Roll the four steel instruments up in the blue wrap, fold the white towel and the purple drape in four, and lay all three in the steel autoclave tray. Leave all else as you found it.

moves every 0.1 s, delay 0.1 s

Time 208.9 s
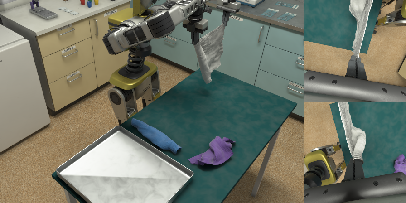C539 R553670576510599512576500436002e510617508 L598670629493600493424500565002e578650691

hold
hold
hold
hold
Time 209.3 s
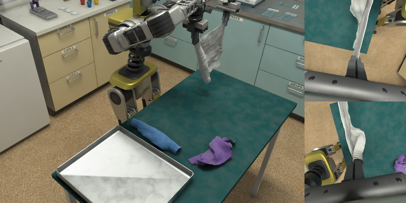C539 R553670576510599512576500436002e510617508 L598670629493600493424500565002e578650691

hold
hold
hold
hold
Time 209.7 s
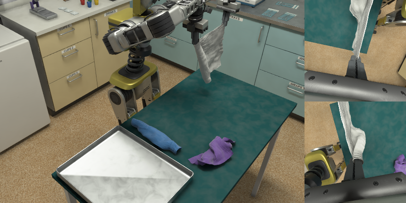C539 R553670576510599512576500436002e510617508 L598670629493600493424500565002e578650691

hold
hold
hold
hold
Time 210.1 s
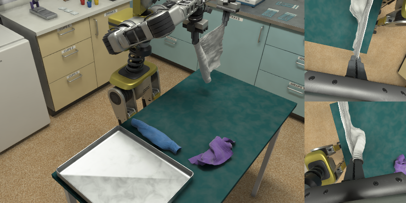C539 R553670576510599512576500436002e510617508 L598670629493600493424500565002e578650691

hold
hold
hold
hold
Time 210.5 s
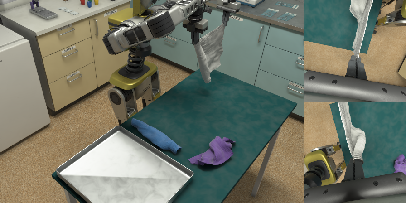C539 R553670576510599512576500436002e510617508 L598670629493600493424500565002e578650691

hold
hold
R499501497
R499501498 L501500502501499499500
R500501499497501502500
